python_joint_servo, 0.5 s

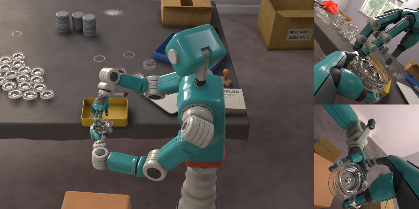R joints 49 26 -24 95 71 -89 -34, 384 -73 161, 1 10 -99, 31 94 10, 63, tips 9 -8 81, 16 69 82, 4 70 83, -7 27 43, -14 26 39. L joints 33 -5 -10 62 89 -67 1, 377 -75 130, -42 -91 0, -91 42 3, 57, tips 1 0 81, 15 -68 82, 3 -65 83, -8 -59 80, -18 -59 72. Torso joints 313. Camera 132 1244 1311, 3 -78 -63, -100 -7 4
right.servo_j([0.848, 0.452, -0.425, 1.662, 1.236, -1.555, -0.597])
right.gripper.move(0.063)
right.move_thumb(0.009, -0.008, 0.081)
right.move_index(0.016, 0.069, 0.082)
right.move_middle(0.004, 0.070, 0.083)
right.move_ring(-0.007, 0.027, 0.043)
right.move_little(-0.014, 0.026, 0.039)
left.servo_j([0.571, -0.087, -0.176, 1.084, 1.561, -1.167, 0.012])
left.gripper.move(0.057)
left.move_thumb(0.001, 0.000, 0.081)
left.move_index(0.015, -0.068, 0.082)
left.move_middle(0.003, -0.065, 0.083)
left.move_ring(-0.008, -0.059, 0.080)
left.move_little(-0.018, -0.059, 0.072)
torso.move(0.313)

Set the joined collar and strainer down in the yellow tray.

right.servo_j([0.759, 0.457, -0.422, 1.759, 1.137, -1.507, -0.625])
right.move_thumb(0.009, -0.005, 0.082)
right.move_index(0.016, 0.068, 0.083)
right.move_middle(0.004, 0.068, 0.083)
left.servo_j([0.571, -0.087, -0.176, 1.088, 1.560, -1.166, 0.016])
left.gripper.move(0.042)
left.move_thumb(0.007, -0.040, 0.075)
left.move_index(0.012, -0.044, 0.084)
left.move_middle(0.003, -0.048, 0.081)
left.move_ring(-0.008, -0.060, 0.080)
left.move_little(-0.019, -0.060, 0.072)
